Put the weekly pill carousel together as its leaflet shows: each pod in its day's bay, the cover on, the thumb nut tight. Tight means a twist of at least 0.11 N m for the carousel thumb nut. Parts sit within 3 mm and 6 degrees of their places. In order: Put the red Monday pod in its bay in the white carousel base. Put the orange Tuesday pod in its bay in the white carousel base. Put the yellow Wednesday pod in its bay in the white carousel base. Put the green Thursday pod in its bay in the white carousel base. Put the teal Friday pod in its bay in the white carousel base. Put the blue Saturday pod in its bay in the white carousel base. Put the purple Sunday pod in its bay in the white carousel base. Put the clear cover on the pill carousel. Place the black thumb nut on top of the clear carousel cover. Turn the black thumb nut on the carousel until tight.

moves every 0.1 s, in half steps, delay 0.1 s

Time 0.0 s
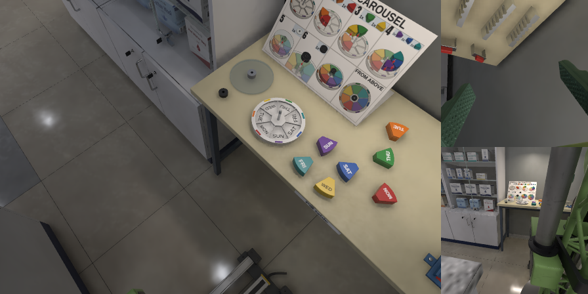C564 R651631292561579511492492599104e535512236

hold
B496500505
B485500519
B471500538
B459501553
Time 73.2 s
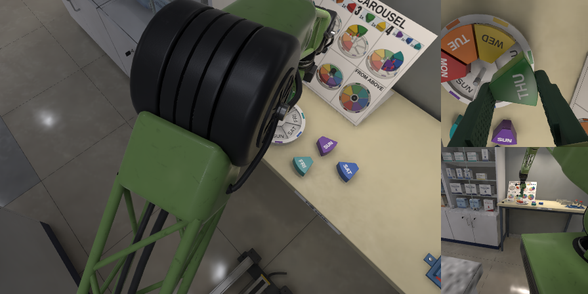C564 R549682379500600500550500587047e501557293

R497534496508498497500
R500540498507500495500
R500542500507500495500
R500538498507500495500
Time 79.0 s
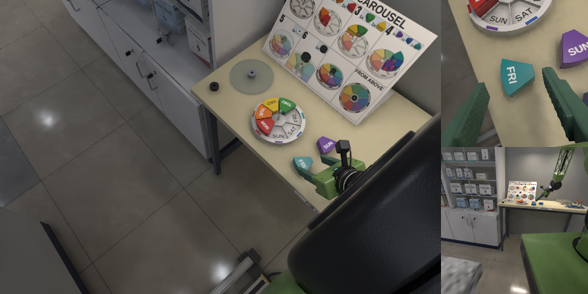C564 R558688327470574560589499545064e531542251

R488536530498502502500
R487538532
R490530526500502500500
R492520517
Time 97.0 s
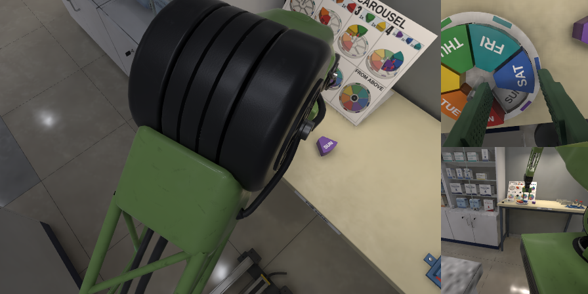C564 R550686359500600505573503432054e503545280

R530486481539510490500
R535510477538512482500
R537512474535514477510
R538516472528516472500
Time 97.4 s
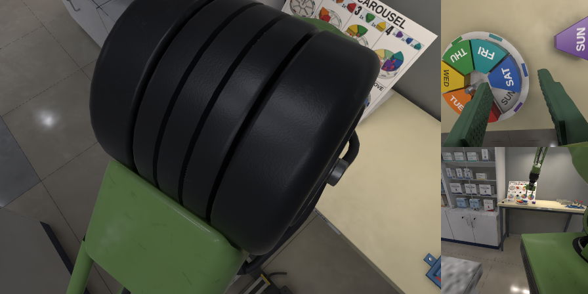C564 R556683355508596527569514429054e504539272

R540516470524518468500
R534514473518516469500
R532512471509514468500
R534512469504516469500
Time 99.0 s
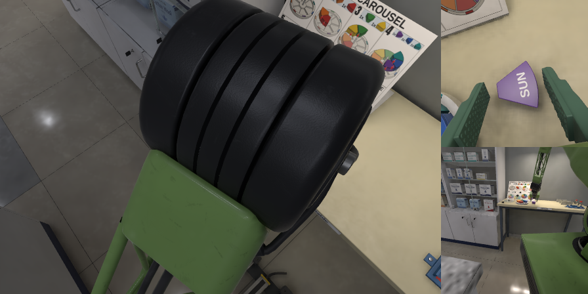C564 R576695348555574540559500419064e509546277

hold
hold
R500500500
hold
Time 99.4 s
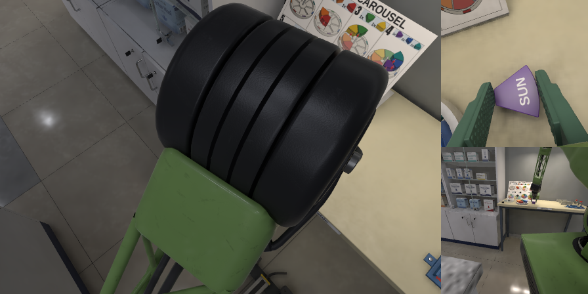C564 R577696348554574540559500419047e510548278

hold
hold
hold
R496478501500502500500
R490454501502506500500
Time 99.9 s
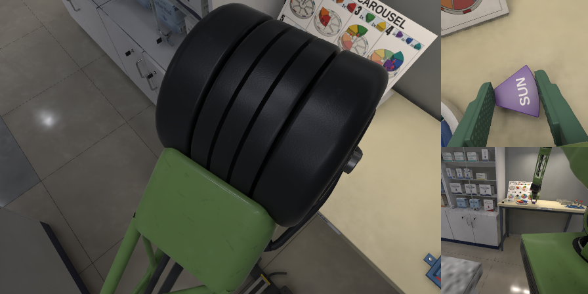C564 R577696348554574540559500419047e510548278

R469444507504514497500
R449454512503522495500
R434466518503528495500
R430472516503532495500
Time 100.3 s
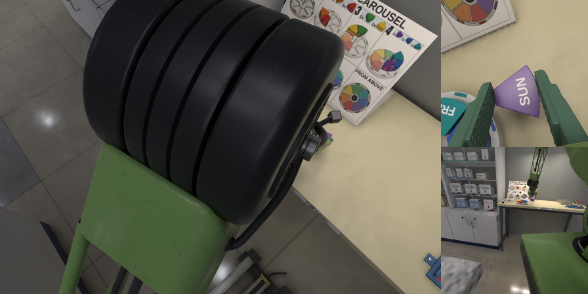C564 R569685350560572535549501413047e502541277

R425482515501534496500
R421484514499536496500
R421484514498538498500
R421486514498538502500
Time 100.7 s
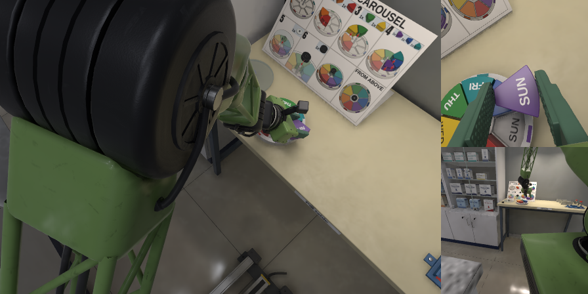C564 R553681353569570519526501403047e486539283

R423486513499538504500
R427486513497536507500
R441492511497528507500
R460496506499518506500
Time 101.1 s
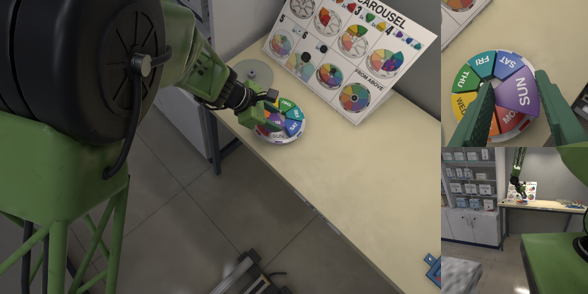C564 R537678356569572500500500400047e473540289

R482498503499510504500
hold
R500500500
hold
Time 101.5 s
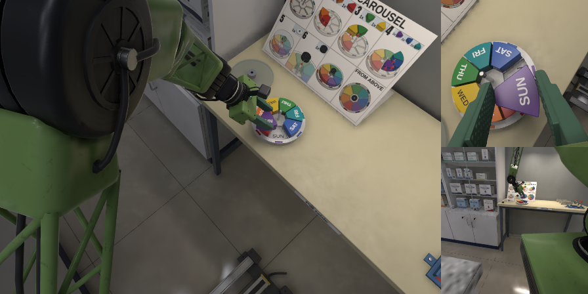C564 R534678356567574495493499400047e470541290

R502502500
R514508500
R528514498498498500500
R540522498496498501500
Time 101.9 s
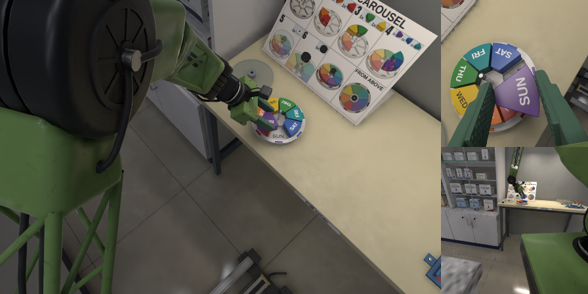C564 R536679356567574495494499400047e472542291

R546526497496500501500
R538530498494500501500
R524530498494500501500
R510532501494500499500
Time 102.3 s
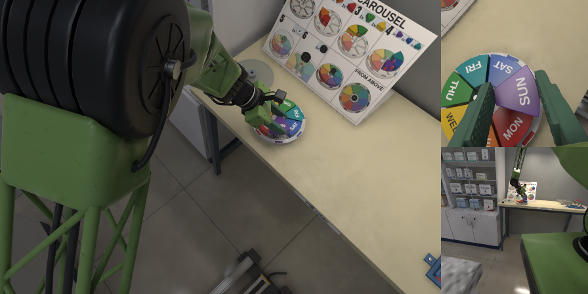C564 R544685355567574492494495400047e477546293

R502532502494500499500
R498528502496500501500
R500520502
R500510502
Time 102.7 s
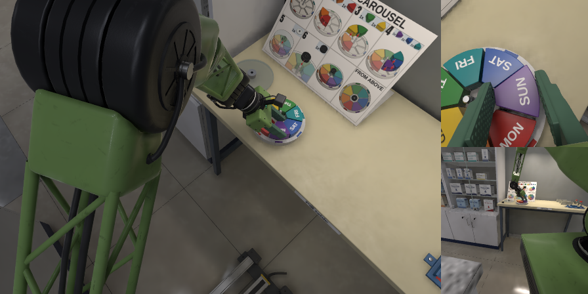C564 R545691356567574490494492401047e479551297

R501506504
R501504504502500500500
R501502504504500499500
R500506500510500499500
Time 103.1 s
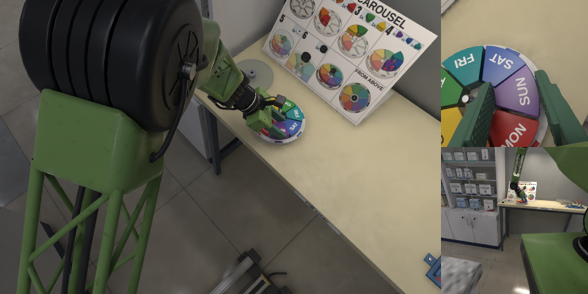C564 R545692356567574490494493400047e479552298

R500510498516500500500
hold
hold
R500502500500500500500
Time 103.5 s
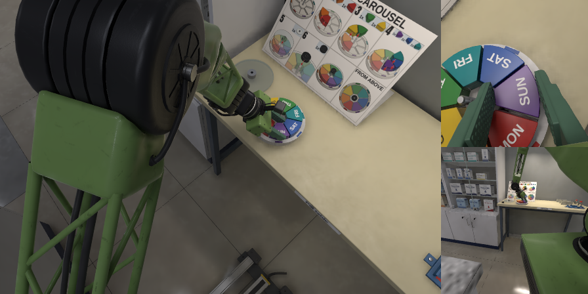C564 R545693356567574496494500400047e480551297

R500502500
hold
R500502500500500500514
R500502500500500500507
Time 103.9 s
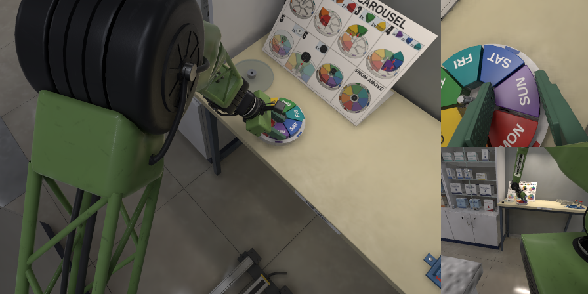C564 R545693356567574496494500400047e480551297

hold
hold
hold
hold
R500478500
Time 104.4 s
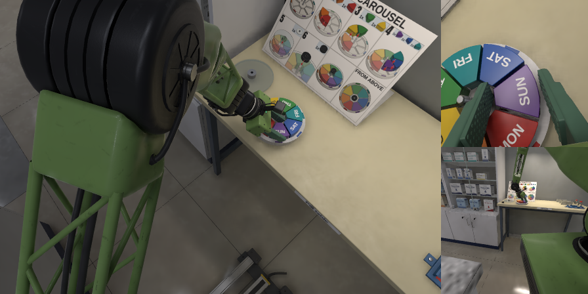C564 R545694356567574496494500400054e480551297

R500452500
R498418500
R497404507500496498500
R487408532501478494500
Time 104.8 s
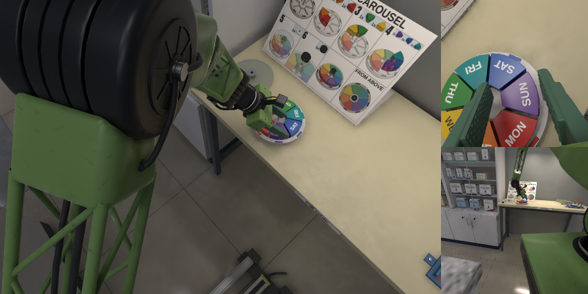C564 R545684356567574496494500400054e478546293

R475432562505458491500
R465472578505448491500
R461504581505446491500
R460526583503444493500
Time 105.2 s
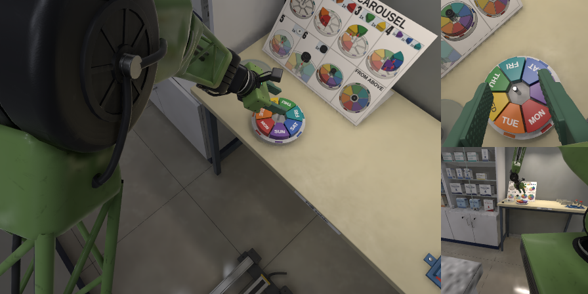C564 R540669367570570515519502402054e472537286

R458530583504446497492
R457528579502448500500
R453532580500448502500
R455532577498448502500
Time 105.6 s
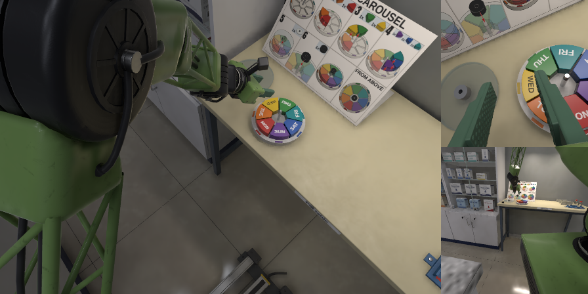C564 R530676387559568544559502419046e472542291

R457534577496450503500
R463542580494454503500
R473550579492460501500
R489548562494472501500
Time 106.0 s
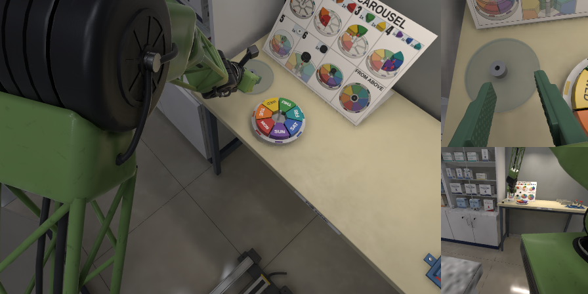C564 R522682401542570558581501441046e473547296

R500536540498486500500
R505518521
hold
hold
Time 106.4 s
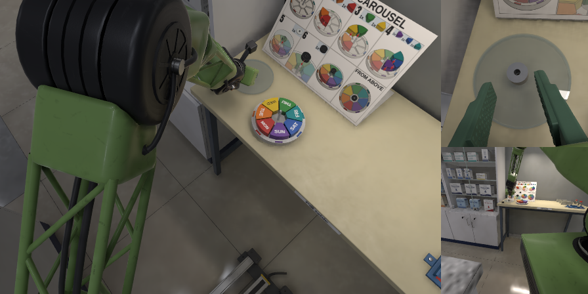C564 R521690411534572561587499452046e476555302

hold
R510518513
R522534523500498500500
R524542529
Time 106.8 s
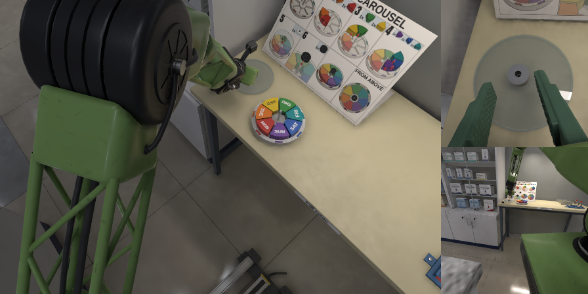C564 R521690412534571561587500452046e477556303

R518532528500500502500
R509520521
R505514509500500500460
R503502504500500500460
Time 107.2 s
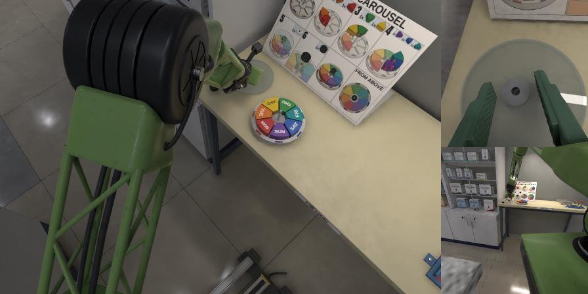C564 R525698417533572561588500452046e480564307

R500500502500500500460
R500500500500500500464
hold
hold
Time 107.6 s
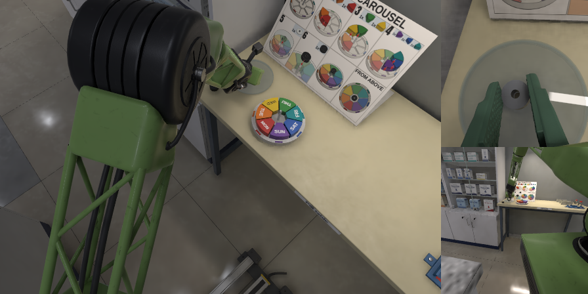C564 R525698418533572561588500452028e480565308

hold
hold
R500484500
R502466498
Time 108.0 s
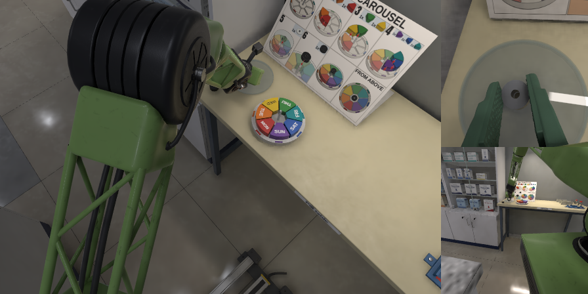C564 R525698418533572561588500452028e480565308

R506442483500500498500
R511432464
R520438432498500498500
R528454405497502496500
